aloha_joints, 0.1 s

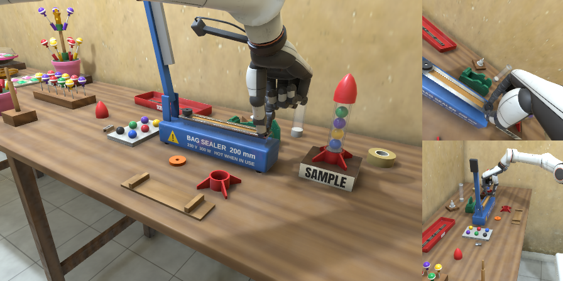R joints 43 28 68 9 67 -68, 642 -408 104, 0 -1 -100, 100 -5 0, 9, tips 19 43 177, 24 84 178, 10 63 99, -14 58 89, -31 58 80. Torso joints 262. Base. Camera 59 -600 344, 79 45 -42, 49 -87 0
[0.756, 0.487, 1.180, 0.158, 1.176, -1.193, 0.07, 0.019, 0.043, 0.177, 0.024, 0.084, 0.178, 0.010, 0.063, 0.099, -0.014, 0.058, 0.089, -0.031, 0.058, 0.080, 0.262, 0.000, 0.000, 0.000]

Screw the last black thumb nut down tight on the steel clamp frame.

[0.754, 0.486, 1.182, 0.157, 1.176, -1.190, 0.06, 0.021, 0.041, 0.177, 0.022, 0.088, 0.178, 0.010, 0.063, 0.098, -0.014, 0.058, 0.088, -0.030, 0.058, 0.079, 0.262, 0.000, 0.000, 0.000]
